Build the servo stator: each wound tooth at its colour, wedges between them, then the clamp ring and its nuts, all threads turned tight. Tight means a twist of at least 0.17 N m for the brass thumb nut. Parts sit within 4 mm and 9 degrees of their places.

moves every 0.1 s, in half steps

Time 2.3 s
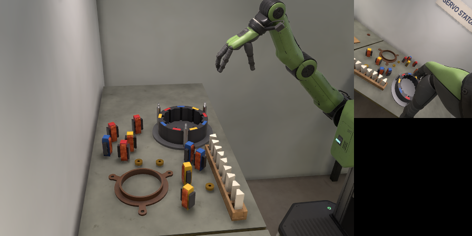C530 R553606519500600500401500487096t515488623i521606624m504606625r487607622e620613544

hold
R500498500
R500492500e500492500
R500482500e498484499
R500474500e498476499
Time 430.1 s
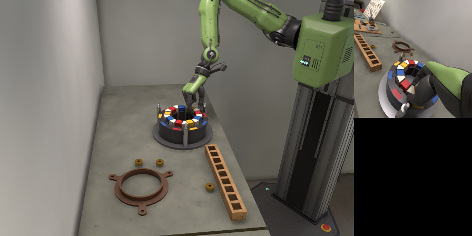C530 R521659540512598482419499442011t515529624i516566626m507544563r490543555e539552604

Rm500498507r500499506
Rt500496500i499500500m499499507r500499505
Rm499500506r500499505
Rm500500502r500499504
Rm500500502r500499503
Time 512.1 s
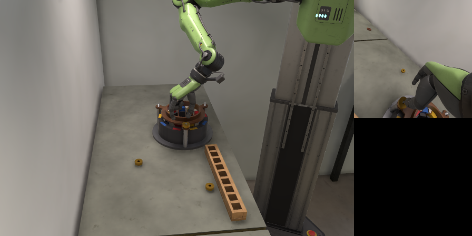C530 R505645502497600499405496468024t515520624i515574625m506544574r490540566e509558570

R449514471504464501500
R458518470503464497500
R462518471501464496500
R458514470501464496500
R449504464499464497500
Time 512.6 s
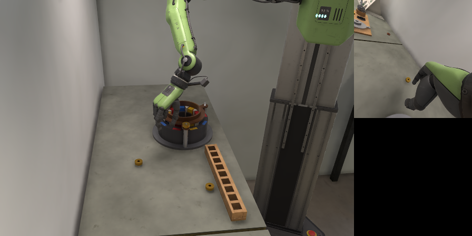C530 R491649494498600501423499436027t515518624i515576625m506544574r490540566e501548560

R444494460499464497500
R440482454500464500500
R440474454500464500500
R441468457501464498500
R445468465501466498500
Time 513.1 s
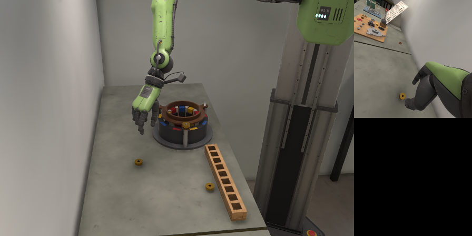C530 R475644482499600500449500414027t515518624i515576625m506544574r490540566e496538547

R457474478501472498500
R472480490498482499500
R488488498498492499500
hold
hold
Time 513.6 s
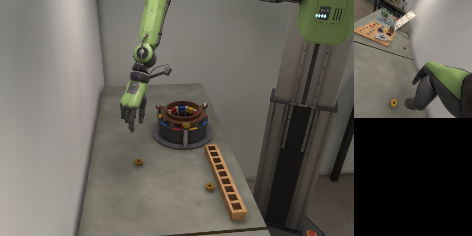C530 R469640479500600500462500408027t515518624i515576625m506544574r490540566e496535543

hold
R501500498
hold
hold
hold
R500504500
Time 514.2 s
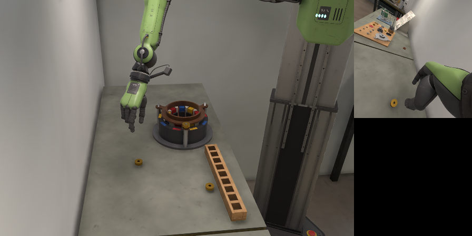C530 R469640479500600500462500408027t515518624i515576625m506544574r490540566e496535543

R500514500e500514500
R500528500e500530500
R500542500e500538500
R501554498e500546500
R501556498e500546500
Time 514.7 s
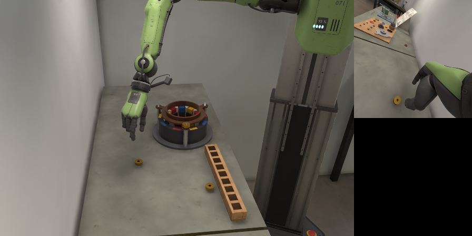C530 R469650480500600500461500408027t515518624i515576625m506544574r490540566e496543543

R499554497e500544500
R498552495e500544500
R498550495e500544500
R498552495e500544500
R498552495e500544500
